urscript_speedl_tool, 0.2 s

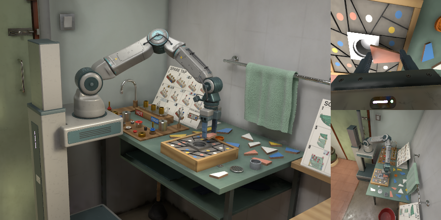R 219 623 1682, -1 100 -1, 64 1 77, 66. Base. Camera 717, 1 29 96, 100 -3 0

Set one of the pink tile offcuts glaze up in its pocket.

speedl(in_tool([-0.076, 0.031, 0.036, -0.02, 0.03, 0.73]), a=5)
rq_move(109)
set_base([0.000, 0.000, 0.00])
